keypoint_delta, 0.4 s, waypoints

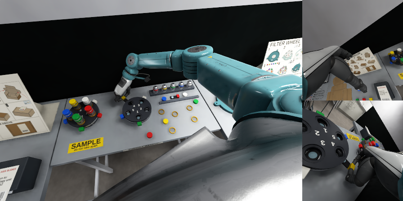R -158 529 402, -14 99 9, -67 -3 -74, 7, tips 18 31 107, 18 61 108, 7 45 63. L -509 60 90, 0 100 0, 52 0 -86, 96, tips 15 12 123, 21 -106 124, 4 -106 125. Base. Head -31 54. Camera 589, 0 81 59, 100 0 0

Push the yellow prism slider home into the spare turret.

R507500493496500493506500504t501508496i502489494m500500500 L500500500 B500500500 E501500
